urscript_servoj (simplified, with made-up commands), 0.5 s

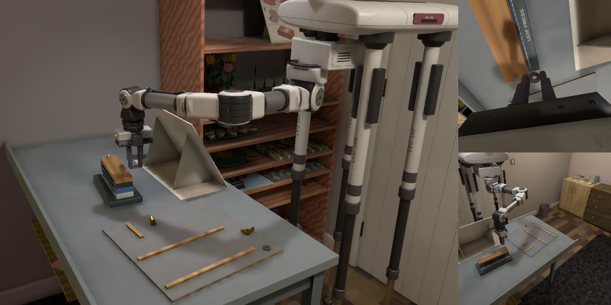R joints -26 93 94 89 -94 -86 27, 772 -176 130, -1 0 -100, -100 0 1, 22. Torso joints 680. Base. Camera 1135 1133 677, -45 -82 -35, -88 47 3
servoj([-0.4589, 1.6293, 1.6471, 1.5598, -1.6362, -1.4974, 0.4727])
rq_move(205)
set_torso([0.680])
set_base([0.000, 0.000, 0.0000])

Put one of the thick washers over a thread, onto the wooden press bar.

servoj([-0.0855, 1.6171, 1.6297, 1.1505, -1.6389, -1.5334, 0.5065])
rq_move(219)
set_torso([0.681])
set_base([0.000, 0.000, 0.0001])
